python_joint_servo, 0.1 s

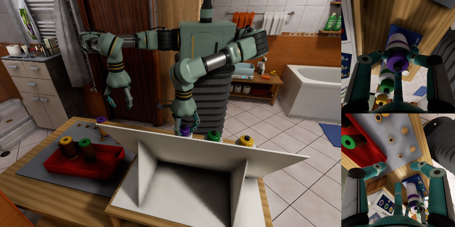R joints 101 76 -93 119 -123 116 79, 384 -400 249, 0 0 -100, -26 96 0, 61, tips 0 -39 147, 34 19 146, -33 19 146. L joints 99 -13 -109 63 -100 91 -102, 501 -146 188, 0 1 -100, -84 -54 -1, 37, tips 0 25 144, 23 -11 144, -25 -14 145. Torso joints 437. Base. Camera 1042 -192 626, -83 0 -55, 1 100 -2
right.servo_j([1.758, 1.326, -1.631, 2.074, -2.153, 2.031, 1.377])
right.gripper.move(0.061)
right.move_thumb(0.000, -0.039, 0.147)
right.move_index(0.034, 0.019, 0.146)
right.move_middle(-0.033, 0.019, 0.146)
left.servo_j([1.726, -0.228, -1.895, 1.104, -1.745, 1.585, -1.774])
left.gripper.move(0.037)
left.move_thumb(0.000, 0.025, 0.144)
left.move_index(0.023, -0.011, 0.144)
left.move_middle(-0.025, -0.014, 0.145)
torso.move(0.437)
base.move(0.000, 0.000, 0.000)

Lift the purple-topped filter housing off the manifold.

right.servo_j([1.761, 1.328, -1.630, 2.076, -2.152, 2.035, 1.375])
right.move_thumb(0.000, -0.039, 0.146)
left.servo_j([1.709, -0.218, -1.850, 1.114, -1.806, 1.626, -1.102])
left.gripper.move(0.023)
left.move_thumb(0.000, -0.002, 0.128)
left.move_index(-0.013, 0.007, 0.117)
left.move_middle(0.014, 0.008, 0.116)
torso.move(0.436)
